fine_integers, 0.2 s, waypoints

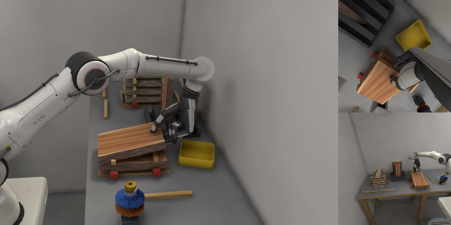R 568 308 122, -83 2 -56, 56 -1 -83, 16, tips 22 53 173, 34 91 179, 9 91 180, -14 61 79, -32 60 72. Base. Camera 355 -755 741, 21 87 -44, 98 -20 8
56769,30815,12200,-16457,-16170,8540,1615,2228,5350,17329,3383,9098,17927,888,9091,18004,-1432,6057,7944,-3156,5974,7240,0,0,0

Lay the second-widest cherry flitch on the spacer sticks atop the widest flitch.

56975,30807,11323,-16479,-16172,8510,1706,2275,5295,17332,3451,9155,17919,888,9191,18004,-1444,6061,7973,-3103,5972,7251,5,57,1
